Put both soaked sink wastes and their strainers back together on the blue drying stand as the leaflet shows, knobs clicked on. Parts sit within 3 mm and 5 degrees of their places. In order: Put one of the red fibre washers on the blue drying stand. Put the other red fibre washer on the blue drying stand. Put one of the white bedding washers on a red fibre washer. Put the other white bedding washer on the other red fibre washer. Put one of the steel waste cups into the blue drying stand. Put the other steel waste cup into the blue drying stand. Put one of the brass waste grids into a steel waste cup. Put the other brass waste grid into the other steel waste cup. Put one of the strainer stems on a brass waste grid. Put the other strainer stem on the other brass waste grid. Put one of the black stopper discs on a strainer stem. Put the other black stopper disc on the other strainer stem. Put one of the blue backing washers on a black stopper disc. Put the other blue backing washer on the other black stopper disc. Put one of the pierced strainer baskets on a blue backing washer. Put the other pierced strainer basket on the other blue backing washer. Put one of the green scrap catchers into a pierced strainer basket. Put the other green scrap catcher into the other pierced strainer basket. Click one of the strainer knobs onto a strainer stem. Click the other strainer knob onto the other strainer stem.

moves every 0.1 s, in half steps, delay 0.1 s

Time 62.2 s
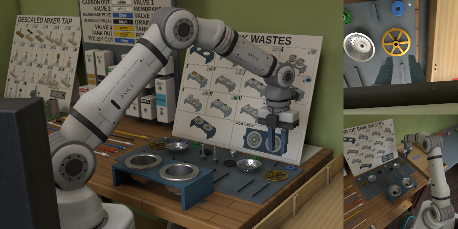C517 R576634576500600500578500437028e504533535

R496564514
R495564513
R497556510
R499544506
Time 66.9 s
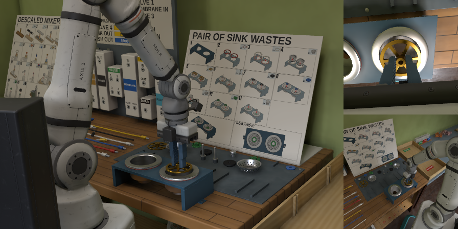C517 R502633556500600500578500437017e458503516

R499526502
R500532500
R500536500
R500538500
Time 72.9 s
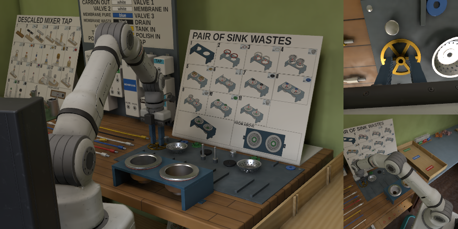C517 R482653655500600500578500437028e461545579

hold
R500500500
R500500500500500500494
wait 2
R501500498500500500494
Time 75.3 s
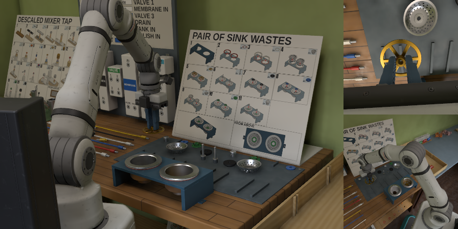C517 R480631630500600501578500437017e457520556

R488500389
R490500390
R490498390
R489498392
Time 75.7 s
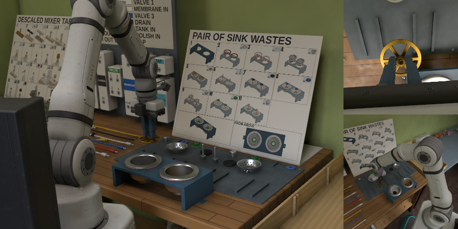C517 R478631608500600501578500437017e454511541

R489498392
R490500399
R491500412
R493502429
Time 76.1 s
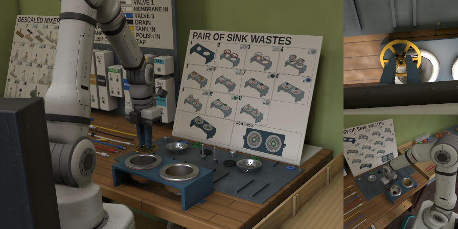C517 R476631587500600501578500437017e451505527

R494504443
R496508463
R499508478
hold
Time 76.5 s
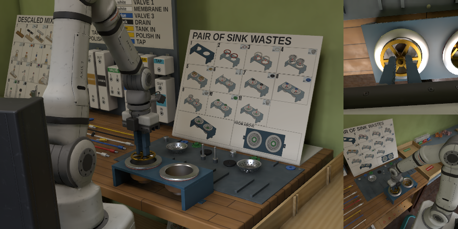C517 R475632579500600500578500437017e450504523

hold
hold
R499508502
R499516502
R499526502
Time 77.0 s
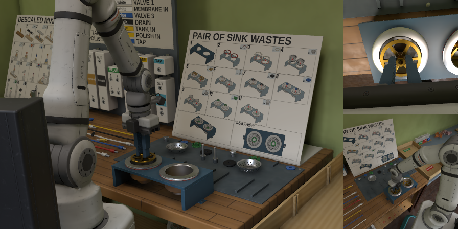C517 R475634578500600500578500437017e451504524

R500532500
R500538500
R500538500
R501536498
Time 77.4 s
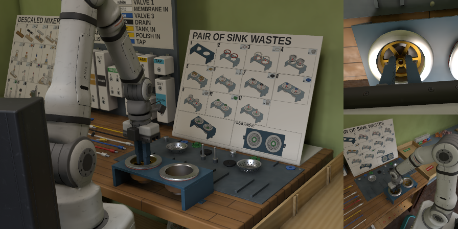C517 R475642578500600500578500437017e453506530

R501532498
R500522500
R498514499
hold
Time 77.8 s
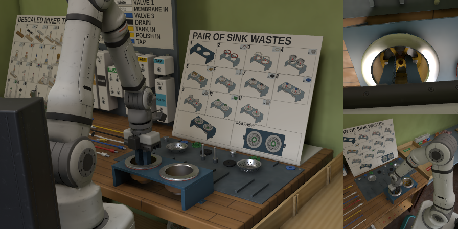C517 R475647578500600500578500437017e455508535

R500502500500500500511
hold
hold
hold
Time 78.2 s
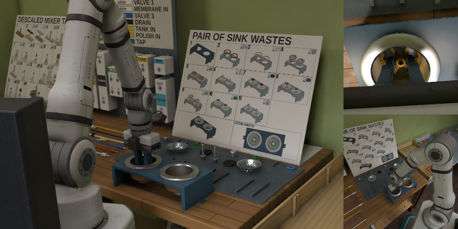C517 R475647578500600500578500437028e455508535

hold
hold
R500488500
R500472500
R501448498
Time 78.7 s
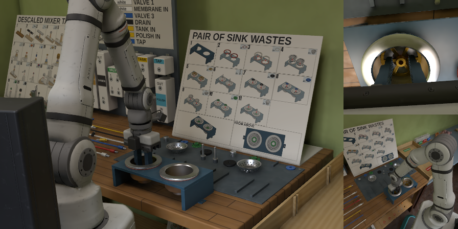C517 R475645578500600500578500437028e455507533

R500432500
R508430507
R519440516500500500494
R545462533
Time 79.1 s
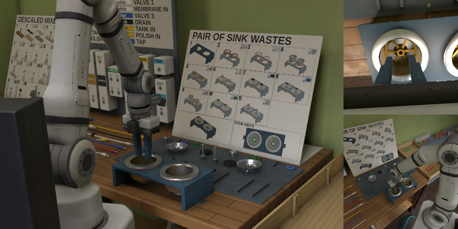C517 R477632580500600500578500437028e450504523

R566480550
R579490562498500499497
R585492568
R586490567
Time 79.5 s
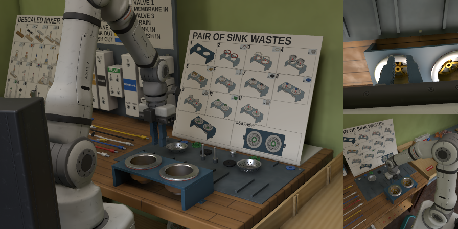C517 R491628592500600500578500437020e457507531

R588490568
R588490568
R586492567
R579494562
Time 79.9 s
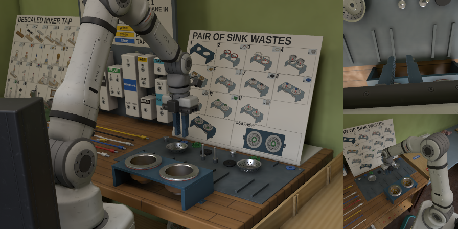C517 R507626604500600500578500437020e465512539

R572494556
R557498545
R544502535
R528506523
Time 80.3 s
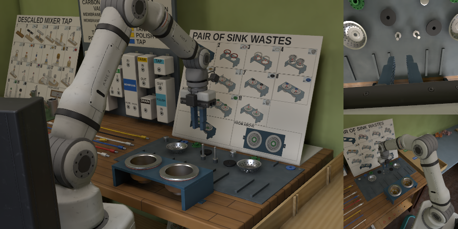C517 R521626615500600499578500437020e475522549

R517506515
hold
R502500501
hold
